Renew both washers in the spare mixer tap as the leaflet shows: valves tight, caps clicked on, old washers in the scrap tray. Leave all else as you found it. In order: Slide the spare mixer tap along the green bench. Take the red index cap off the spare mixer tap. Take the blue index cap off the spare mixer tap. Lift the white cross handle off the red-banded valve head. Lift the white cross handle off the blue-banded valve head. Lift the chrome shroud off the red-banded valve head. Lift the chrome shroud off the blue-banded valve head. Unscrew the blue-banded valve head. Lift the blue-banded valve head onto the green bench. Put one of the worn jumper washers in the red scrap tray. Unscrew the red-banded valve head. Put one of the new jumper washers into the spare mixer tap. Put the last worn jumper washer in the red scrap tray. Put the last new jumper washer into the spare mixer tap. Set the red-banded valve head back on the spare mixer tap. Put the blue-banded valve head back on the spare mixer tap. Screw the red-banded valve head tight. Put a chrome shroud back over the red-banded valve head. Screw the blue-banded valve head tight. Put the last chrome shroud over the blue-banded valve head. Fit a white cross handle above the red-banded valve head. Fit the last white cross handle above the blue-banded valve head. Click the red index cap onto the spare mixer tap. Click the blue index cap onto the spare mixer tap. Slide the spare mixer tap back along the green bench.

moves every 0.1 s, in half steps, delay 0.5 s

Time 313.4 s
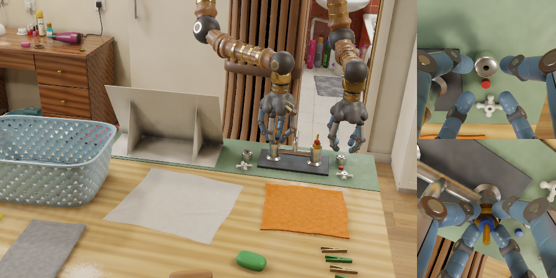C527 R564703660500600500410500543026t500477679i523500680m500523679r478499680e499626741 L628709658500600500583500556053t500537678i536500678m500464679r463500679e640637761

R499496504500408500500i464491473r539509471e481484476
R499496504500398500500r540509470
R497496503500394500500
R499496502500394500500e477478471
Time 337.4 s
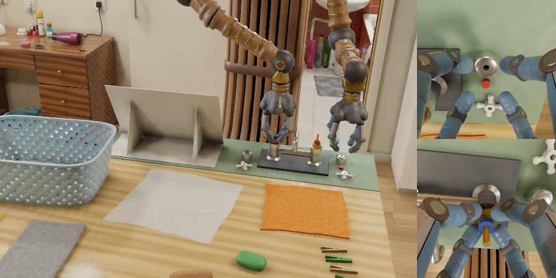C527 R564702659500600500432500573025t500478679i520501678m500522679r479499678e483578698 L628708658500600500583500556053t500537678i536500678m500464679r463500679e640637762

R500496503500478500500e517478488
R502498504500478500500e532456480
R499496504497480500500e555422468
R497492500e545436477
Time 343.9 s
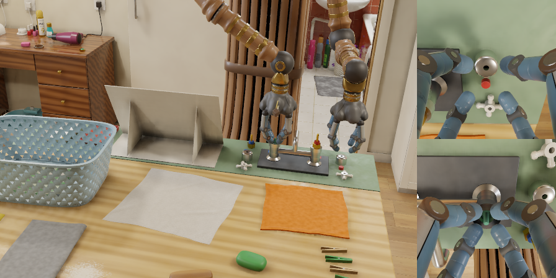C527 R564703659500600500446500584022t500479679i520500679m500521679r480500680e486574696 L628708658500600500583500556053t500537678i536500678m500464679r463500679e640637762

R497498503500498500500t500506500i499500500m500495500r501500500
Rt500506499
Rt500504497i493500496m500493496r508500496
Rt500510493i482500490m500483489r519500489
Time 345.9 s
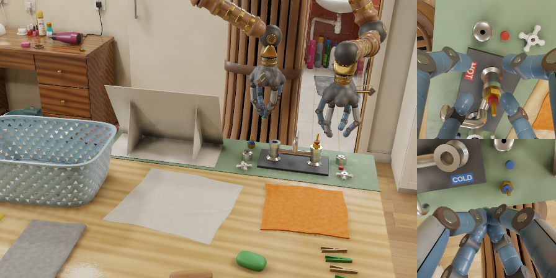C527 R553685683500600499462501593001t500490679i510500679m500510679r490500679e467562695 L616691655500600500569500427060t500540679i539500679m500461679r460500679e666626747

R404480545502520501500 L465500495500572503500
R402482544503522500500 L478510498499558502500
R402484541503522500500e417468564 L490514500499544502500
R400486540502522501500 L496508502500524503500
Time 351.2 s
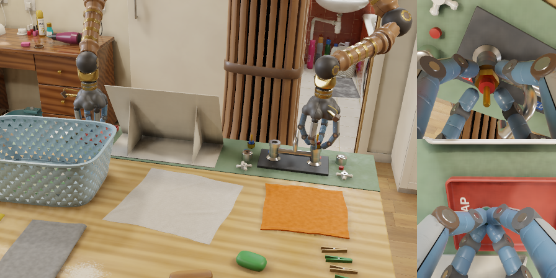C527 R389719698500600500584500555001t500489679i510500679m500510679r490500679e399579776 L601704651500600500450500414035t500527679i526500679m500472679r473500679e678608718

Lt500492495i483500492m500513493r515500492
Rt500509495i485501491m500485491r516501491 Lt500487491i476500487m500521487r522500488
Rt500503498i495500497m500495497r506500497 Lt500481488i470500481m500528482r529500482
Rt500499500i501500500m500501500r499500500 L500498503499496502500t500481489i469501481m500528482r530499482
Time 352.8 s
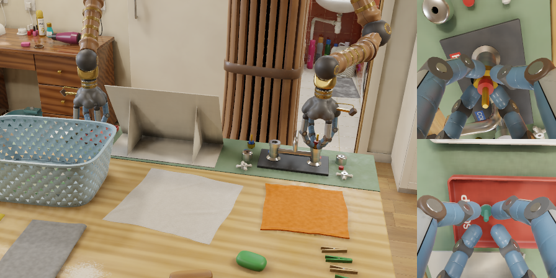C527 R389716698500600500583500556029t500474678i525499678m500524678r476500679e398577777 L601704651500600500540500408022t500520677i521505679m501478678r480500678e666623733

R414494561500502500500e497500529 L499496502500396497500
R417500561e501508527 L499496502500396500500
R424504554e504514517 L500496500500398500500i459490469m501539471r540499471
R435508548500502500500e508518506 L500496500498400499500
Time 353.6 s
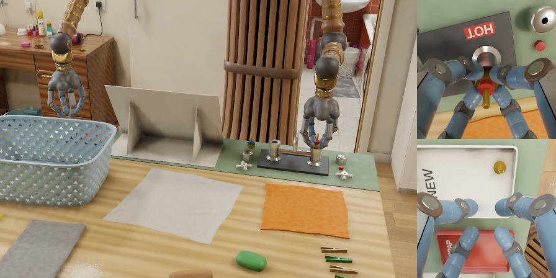C527 R358707719500600500583500555037t500471679i528500679m500528679r472500679e392570791 L601704652499600500591501542021t500519677i521503678m498478678r479502678e631639752

L503496500500404500500
L503496500500406500500t500477485i459490470
L503496500500406500500m503541469
L503496500500408500500
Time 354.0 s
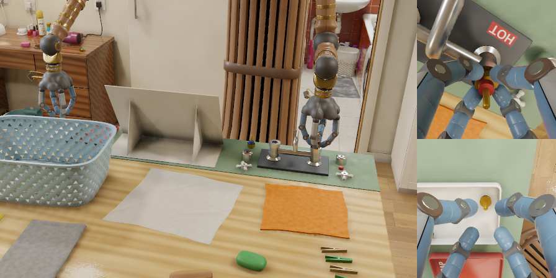C527 R349711725501600500584499555037t500471679i528500679m500528679r472500679e394574792 L601704652500600500536500593021t500519677i521502678m498478678r479502678e623640754

L503496500500408500500
L504496501499406502500
L504496501499406502500e500500497
L504496501500408500500
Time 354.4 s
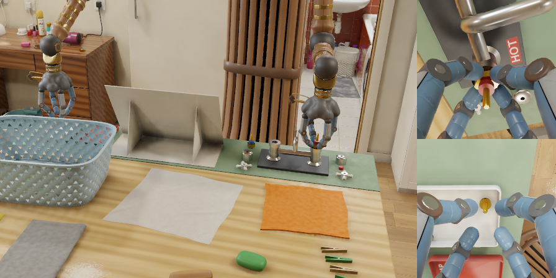C527 R348711725501600500584499555037t500471679i528500679m500528679r472500679e395575792 L601703652500600500463500593021t500519677i521502678m498478678r479502678e619641754

L503496503500408500500
L503496503500406500500
L503496503500406500500t500478486i459489470r539497471
L503496503500408500500
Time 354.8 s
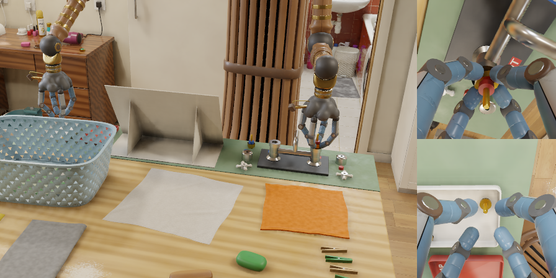C527 R348712725501600500584499555037t500471679i528500679m500528679r472500679e395575792 L601703651500600500411500545021t500520677i521502678m499479678r479502678e618641754

L502496504500408500500
L502496504500406500500
L502496504499406502500
L502496504499426502500
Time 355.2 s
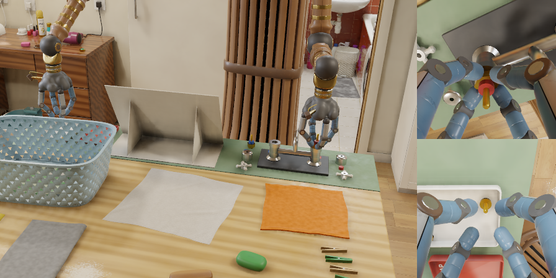C527 R348711725501600500584499555037t500471679i528500679m500528679r472500679e395575792 L601703651500600501403500475021t500519677i521502678m499478678r479502678e617641754

L502496504500464500500i459488469m504541469
hold
Lt500479486
hold
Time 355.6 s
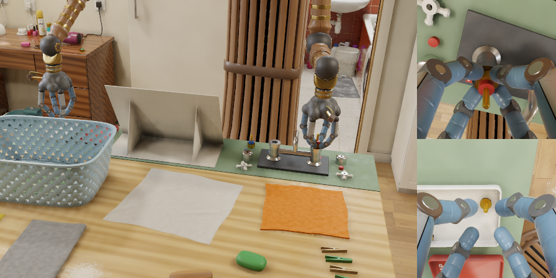C527 R348711725501600500584500555037t500471679i528500679m500528679r472500679e395575792 L601703651500600501444501417021t500519677i521502678m499478678r479502678e616641754

R503502503t500506499i494500499m500496500r505500500 Lt500488493i475495485m503525485r524498486
R503514500 Lt500499499i497499499m500503499r503500499
R501522498t500505500i495500500m500496500r505500500 Lt500501500i501500500m500499500r499500500
R501526498t500504500i496500500m500495500r505500500 L500498503500504500500t500501500i501499500m500499500r499500500
R502524501t500504500i496500500m500495500r505500500 L500500503500506500500t500501499i501499499m500498499r499499499
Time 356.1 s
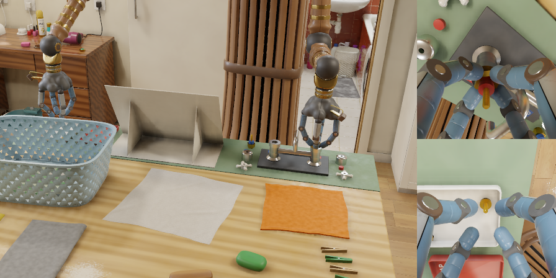C527 R348711725501600500584499555037t500471679i528500679m500528679r472500679e395575792 L601703651500600500466500406021t500519677i521502678m499478678r479502678e616641754

R504516501t500505500i495500500m500495500r505500500 L502500504500508500500t500502499i501499499m500498499r498499499
R502504501t500505500i495500500m500495500r506500500 L502500504500520500500t500508500i508498499m501493500r492499500
Rt500505500i495500500m500495500r506500500 L502500501500542500500t500509501i509497499r491498500
R503498500499498502500t500505500i495500500m500495500r506500500 L502498501499564502500t500506502i507497500r494498501
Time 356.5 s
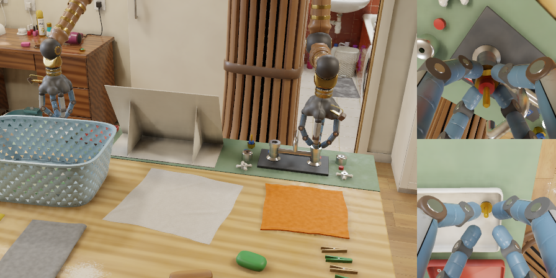C527 R348715725501600500584499554027t500477679i523500679m500524679r477500679e396578790 L601703651500600500466500406026t500522678i523503679m499477679r476502679e616641754

Rt500505500i495500500m500495500r506500500 L502498501499580502500t500502501i502499500r498499500
R503496503500498500500t500505500i495500500m500494500r506500499 L502500501500590500500e504500495
R503496503t500505500i494500500m500494500r506500499 L502500501500596500500i499500500
Rt500505500i494500499m500494499r507500499 L502500501500596500500
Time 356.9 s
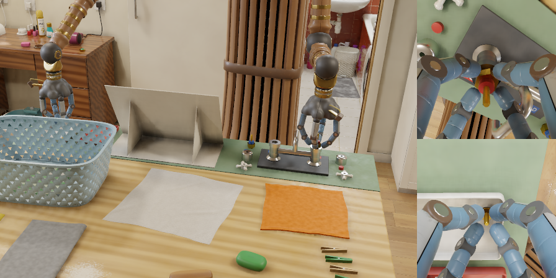C527 R348719725501600500584499555016t500483679i518500679m500518679r482500679e398581788 L601703652500600500454501411035t500527677i528502678m499473678r472501678e616641754

Rt500504497i493500496m500493496r507500496 L504500501500594500500
Rt500510493i484500489m500483489r517500489 L503500503500596500500
Rt500517488i475500482m500475482r526500481 L503498503500596500500
Rt500518488i473500481m500473481r527500481 L503498500500594500500
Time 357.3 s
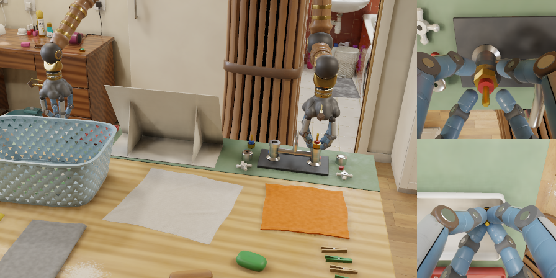C527 R348719725500600500583500556005t500488679i513500680m500513680r488500680e398581788 L601703651500600500410500456042t500531679i532500678m500469679r468500679e617641754

Ri474500482m500474482 L503500500500594500500e501500493
Rr526501482 L503500503500596500500
L503500503500596500500
L504500501500594500500
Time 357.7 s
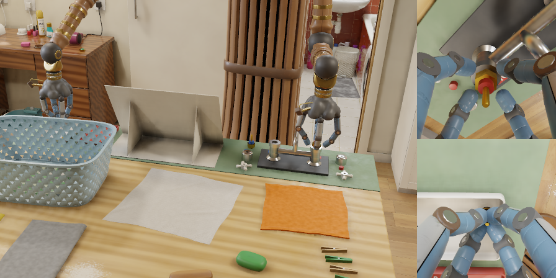C527 R348719725501600500583500556002t500490679i511500679m500511679r490500679e398581788 L601703651500600500404500528042t500531679i531500678m500469679r468500679e618641754

L502500501502594501500
L502498501500596500500e504498493
L502498501500596500500
L502500501500594500500
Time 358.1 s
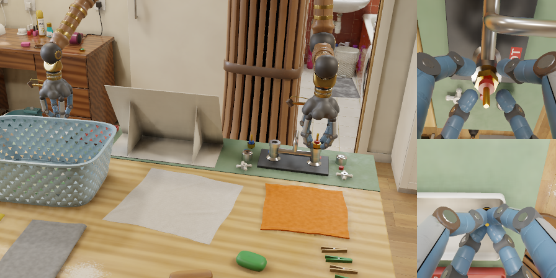C527 R348719725500600500583500556001t500491678i511500679m500511679r490500679e398581788 L601703651500600500448501585042t500531679i531500678m500469679r468500679e620641754

L503500503500594500500e511500493
L503500503500596500500
L502500501500600500500e520496491
L502498501500602500500
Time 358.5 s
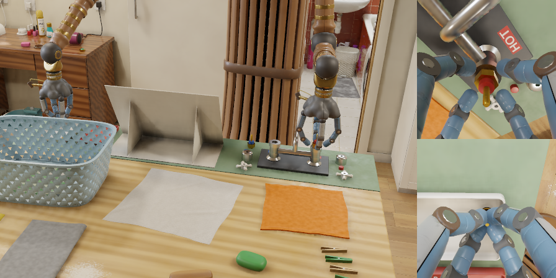C527 R348719725501600500583500556001t500491678i511500679m500511679r490500679e398581788 L601703651500600500519500598042t500531679i531500678m500469679r468500679e621641754

L504498501500602500500e543492486
L503500503499604502500
L502500501499604502500
L502500501500604503500
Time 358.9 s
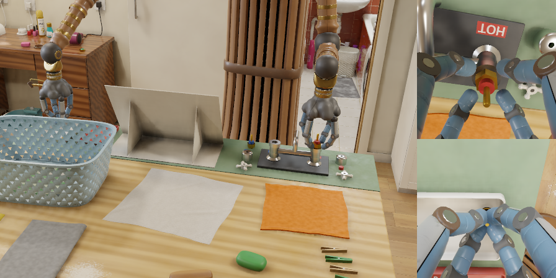C527 R348719725500600500583500556001t500491678i511500679m500511679r490500679e398581788 L601703651500600500580500560042t500531679i531500678m500469679r468500679e625640753

L504498501502604501500
L504498501499604502500
L502500501500606503500
L503500503500606503500
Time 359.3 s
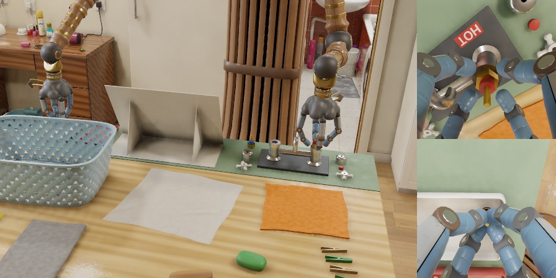C527 R348719725501600500583500556001t500491678i511500679m500511679r490500679e398581788 L601703651501600500599499484042t500531679i531500678m500469679r468500679e635638750

L503498503500604503500
L503498503500604503500
L503500503500602503500
L503500503500572503500
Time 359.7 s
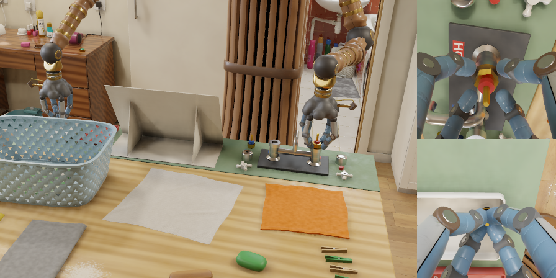C527 R348719725501600500583500556001t500491678i511500679m500511679r490500679e398581788 L601703651501600500557499418042t500531679i531500678m500469679r468500679e654631741

L504500501502528501500
L503498503502504501500
hold
L503500503
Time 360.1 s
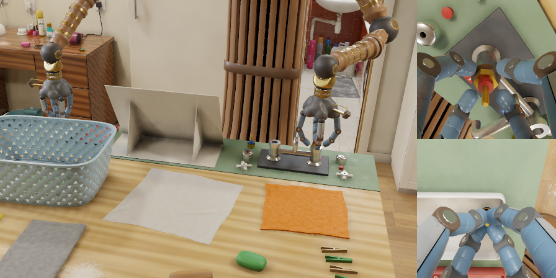C527 R348719725501600500583500556001t500491678i511500679m500511679r490500679e398582788 L601703651501600500479500402042t500531679i531500678m500469679r468500679e671618727

hold
hold
L504502501
Rr526502481
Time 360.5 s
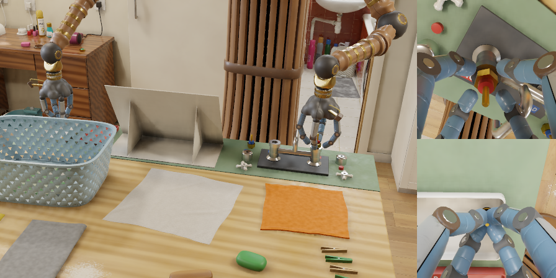C527 R348719725500600500583500556001t500491678i511500679m500511679r490500679e398582788 L601703651500600500458501409042t500531679i531500678m500469679r468500679e676612721

hold
hold
R503490500 Lt500497500i497500500m500504500r503500500
R503482503 Lt500496500i496500500r504500500
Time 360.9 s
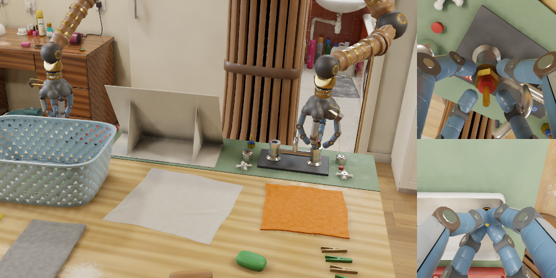C527 R348719725500600500583500556001t500491678i511500679m500511679r490500679e398582788 L601703651500600501458501409042t500531679i531500678m500469679r468500679e676612721

R505468507e486472511 L502498501499498502500t500496500m500505500r504500500
R511458509 Lt500496500i496500500m500505500r505500500e493508505
R538458513 L502500501500498500500t500496500i496500500m500505500r505500500
R573466516 L503500503500494500500t500496500i496500500m500505500r505500500
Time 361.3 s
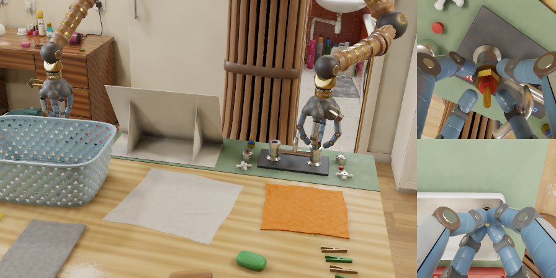C527 R348719725500600500583500556001t500491678i511500679m500511679r490500679e398582788 L601703651500600501458501409042t500531679i531500678m500469679r468500679e676612721

R593472509e491476549 L504498501500480500500t500496500i496500500m500505500r505500500
R602476498e500494541 L504498501500464500500t500496500i501500500m500505500r505500500
R606478491e501498527 L503500500498438499500t500499499i499500499m500502499r502500499
R607480487e498494512 L503500500498416499500t500493496i490500495m500511494r512500494
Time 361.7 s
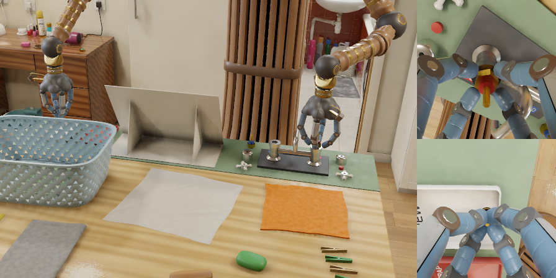C527 R350712726500600500583500556001t500491678i511500679m500511679r490500679e395576792 L601703651500600500459500409031t500526679i527500678m500475679r473500679e676613722

R605484485 L503500500500402500500t500486492i480500489m500521487r521501487
R605484485 L504500501500394500500t500482490i475500486m499527484r527501484
R605484482 L504498501500392497500i477500487m499526484r525501484
R605484482 L503498503500392497500r525501485e407550550
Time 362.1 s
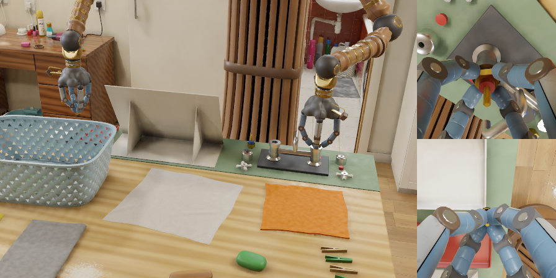C527 R370706727500600500583501556001t500491678i511500679m500511679r490500679e392569804 L601703651499600500479500402025t500523680i525500679m500478680r476500680e673616725

R606484481 L503498503500392497500
R606484481 L503498503501392498500m498525484
R605486480500502500500 L503498503500394500500
R604488477 L503498503500394497500
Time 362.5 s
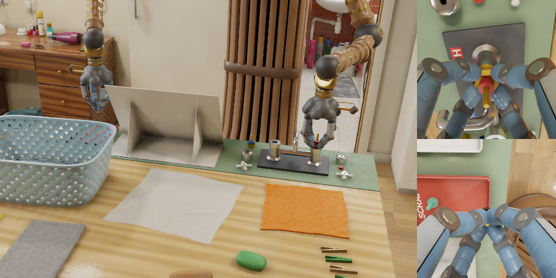C527 R393703724500600500583500556001t500491678i511500679m500511679r490500679e392568807 L601703651499600500553501415022t500521678i522500677m500479679r478500678e661627738

R603486478 L503498503500394497500
R600486479 L503498503501396498500
R597488479 L503498503500400500500
R596490478 L503498503500402500500e475504503
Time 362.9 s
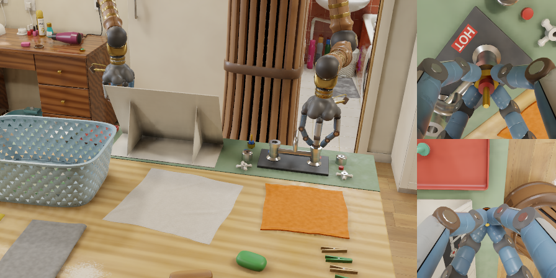C527 R416700719500600499583500555001t500491678i511500679m500511679r490500679e393571804 L601703651499600500598501483022t500521678i522499677m500479678r478500678e640637748

R596488478 L503498503500402500500
R597488476501500498500 L503498503500402500500i478501487m497526484
R594490476 L502498501500404500500
R593490478 L502498501500406500500
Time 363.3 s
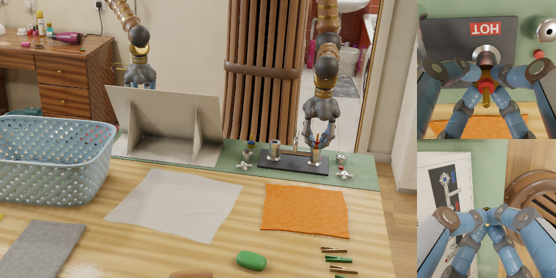C527 R438697715500600500584501555001t500491678i511500679m500511679r491500679e395576797 L601703651500600500581500559022t500521678i522499677m500479678r478500678e625640753

R589490477m499474482r525502482 L502498501500406500500
R589490477 L502498501500406500500
R591492477 L502498501500406500500
R588492474 L502498501500406500500i478501488m496525485
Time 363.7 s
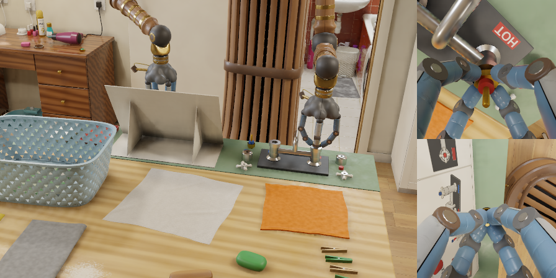C527 R459695709500600500584500555001t500491678i511500679m500511679r491500679e399584787 L601703651500600500518500598022t500521678i522500677m501479678r479500678e622641754

R588492474e547538446 L502498501500406500500
R588490474e552538447 L502498501499408502500
R588492474 L502498501499408502500
R590492473 L502498501500406500500
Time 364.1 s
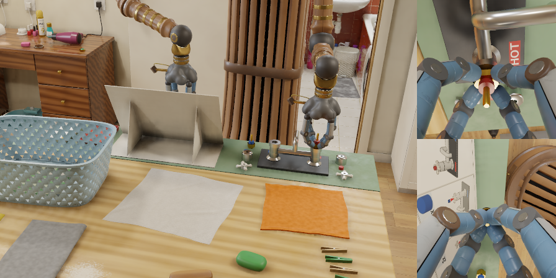C527 R478693704500600500584500555001t500491678i511500679m500511679r490500679e406591775 L601703651500600500448500585022t500521678i522500677m501480678r479500678e619641754

R588492471 L502498501500406500500
R587494470 L502498501500406500500
R586494467 L502498501500406500500
R585494466497502500500 L502498501500406500500
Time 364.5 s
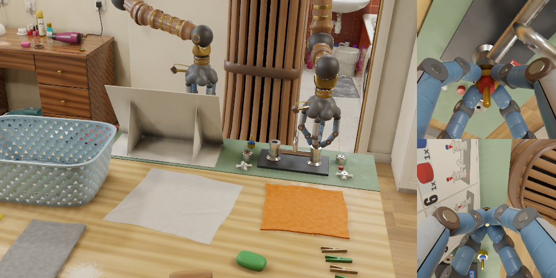C527 R498692698500600501584500555001t500491678i511500679m500511679r490500679e416599763 L601703651500600500405500530022t500521678i522500677m500480678r478501678e618641754

R579496467 L502498501500406500500e499498494
R569498466 L502498501500406500500
R556500466 L502498501498424499500i479502488m496525484r525499485
R541504466 L502498501500462500500
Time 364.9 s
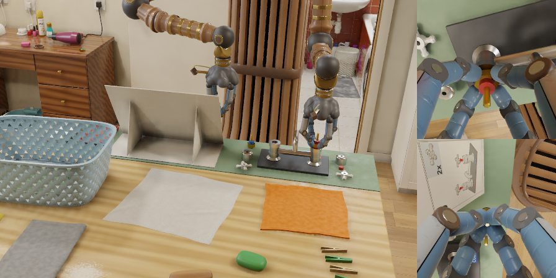C527 R517690692500600501584499555001t500491678i511500679m500511679r490500679e429605750 L601703651500600500409500459022t500521678i522500677m500480678r478501678e617641754

R523504472
R509500486
hold
hold
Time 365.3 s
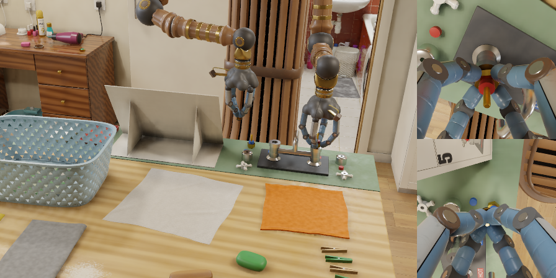C527 R534690684500600501584500554001t500491678i511500679m500511679r490500679e444608738 L601703651499600500457500410022t500521678i522499677m500480678r478501678e617641754

hold
hold
R499500502
R497500503 Li479503488r525498485
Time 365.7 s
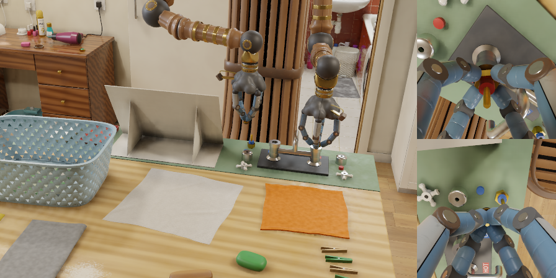C527 R538691679500600500584500554001t500491678i511500679m500511679r490500679e451608733 L601703651499600500466500406022t500521678i522499677m499479678r478500678e617641754

R497500503
hold
hold
Lt500491495i488502494m497515492r515499492
L502498501498502499500t500499500i499500500m500502500r502500500
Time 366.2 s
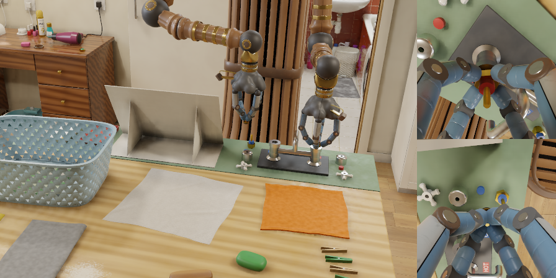C527 R538691679500600500584500554001t500491678i511500679m500511679r490500679e450608734 L601703651499600500466500406022t500521678i522499677m499479678r478500678e617641754

L502498501498504499500t500501500i501500500m500499500r499500500
Lt500501500i502500500m500499500r499500500
L502500501500506500500t500502499i502500499m500499499r499500499
L502500501500514500500t500502499i502501499m500498499r499500499
L500500503500534500500t500507500i507501500m501492499r494500499
L500498503500554500500i506501502m501491500r493499500
